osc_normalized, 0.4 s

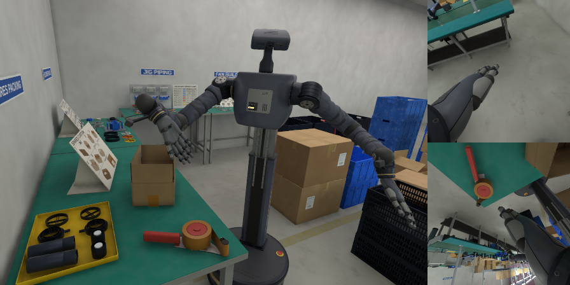R 617 -113 362, 20 97 -10, -40 -1 -92, 30, tips 56 104 74, 27 144 97, 4 153 102, -18 145 98, -39 121 88. L 265 574 109, 16 -33 -93, -40 -88 24, 30, tips 55 -104 74, 27 -143 97, 4 -153 101, -18 -145 98, -40 -123 85. Base. Camera 1304 320 625, -86 -41 -30, -44 90 5

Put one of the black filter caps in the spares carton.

[0.000, 0.000, 0.000, 0.000, 0.000, 0.000, 0.39, 0.000, 0.000, 0.000, 0.000, 0.000, 0.000, 0.000, 0.000, 0.000, 0.000, 0.000, 0.000, 0.000, 0.000, 0.000, 0.000, 0.000, 0.000, 0.000, 0.000, 0.000, 0.38, 0.000, 0.000, 0.000, 0.000, 0.000, 0.000, 0.000, 0.000, 0.000, 0.000, 0.000, 0.000, 0.000, 0.000, 0.000, 0.587, 0.000, 0.001]
